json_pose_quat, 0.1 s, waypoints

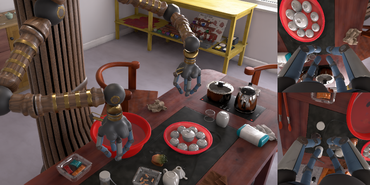R 489 -431 219, -1 0 -100, 74 68 0, 37, tips 0 -28 179, 28 0 179, 0 28 179, -28 0 179. L 609 186 209, 0 0 -100, -92 -38 0, 33, tips 0 26 179, 26 0 179, 0 -26 179, -26 0 179. Base. Camera 966 -1289 1108, -34 78 -52, 91 41 2
{"right": {"position": [0.489, -0.431, 0.219], "rotation": [0.003, -0.402, -0.916, 0.000], "gripper": 0.037, "thumb": [0.000, -0.028, 0.179], "index": [0.028, 0.000, 0.179], "middle": [0.000, 0.028, 0.179], "ring": [-0.028, 0.000, 0.179]}, "left": {"position": [0.609, 0.186, 0.209], "rotation": [0.000, 0.831, -0.557, 0.000], "gripper": 0.033, "thumb": [0.000, 0.026, 0.179], "index": [0.026, 0.000, 0.179], "middle": [0.000, -0.026, 0.179], "ring": [-0.026, 0.000, 0.179]}, "base": [0.000, 0.000, 0.000]}

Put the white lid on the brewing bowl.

{"done": true}
